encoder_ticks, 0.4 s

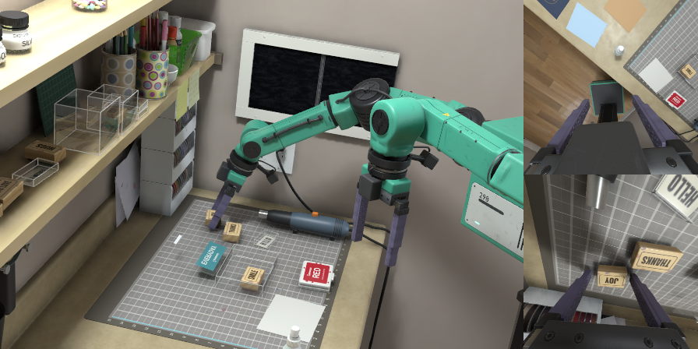R joints 45 89 -82 58 112 -39 -5, 317 -706 22, 29 -18 -94, 55 84 1, 72. L joints 111 10 -86 100 111 -94 91, 385 -72 288, 0 0 -100, 0 -100 0, 80. Torso joints 776. Camera 1287 887 981, -52 -75 -41, -85 52 10
2566,3056,1119,2707,3328,1602,1996,72,3306,2165,1070,3184,3314,980,3085,80,776

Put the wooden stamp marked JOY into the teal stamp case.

2565,3058,1118,2715,3316,1605,2008,42,3306,2164,1070,3183,3314,980,3085,80,776
